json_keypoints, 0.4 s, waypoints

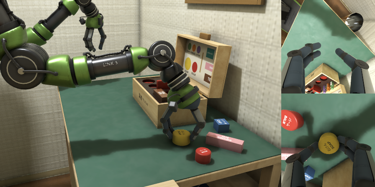R 605 -350 29, 1 -1 -100, -72 69 -1, 44, tips 0 -30 145, 12 30 147, -12 31 146. L 477 259 192, 0 0 -100, 82 58 0, 36, tips 0 27 145, 12 -26 146, -12 -26 146. Base. Camera 269 -938 397, 31 89 -34, 94 -34 0
{"right": {"points": [603.8, -348.5, 148.9, 628.0, -371.7, 29.4, 581.8, -327.3, 28.6], "thumb": [0.0, -30.5, 144.9], "index": [11.5, 30.4, 146.5], "middle": [-11.5, 31.0, 146.4]}, "left": {"points": [476.6, 259.2, 311.5, 499.6, 275.7, 191.5, 453.5, 243.2, 191.5], "thumb": [0.0, 27.4, 145.2], "index": [11.5, -26.2, 146.5], "middle": [-11.5, -26.0, 146.3]}, "base": [0.0, 0.0, 0.000]}

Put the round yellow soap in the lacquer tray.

{"right": {"points": [582.6, -334.2, 228.2, 602.4, -351.9, 108.5, 565.5, -318.8, 107.8], "thumb": [0.0, -22.8, 143.1], "index": [11.5, 22.3, 144.8], "middle": [-11.5, 24.0, 145.4]}, "left": {"points": [476.4, 259.3, 311.6, 499.6, 275.8, 191.6, 453.3, 243.2, 191.5], "thumb": [0.0, 27.6, 145.2], "index": [11.5, -26.3, 146.4], "middle": [-11.5, -26.1, 146.3]}, "base": [0.0, -0.1, 0.000]}
